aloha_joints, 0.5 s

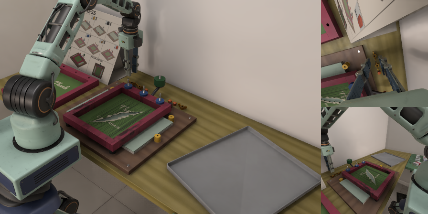R joints -19 50 -5 69 5 61 -76, 630 169 883, 1 0 -100, 100 -1 1, 31. Torso joints 324. Base. Camera -386 -770 1621, 66 50 -56, 62 -79 3
[-0.327, 0.879, -0.094, 1.199, 0.083, 1.059, -1.331, 0.23, 0.324, 0.000, 0.000, 0.000]

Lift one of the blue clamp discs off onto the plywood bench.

[-0.299, 0.647, -0.092, 1.413, 0.063, 1.077, -1.361, 0.34, 0.324, 0.000, 0.000, 0.000]
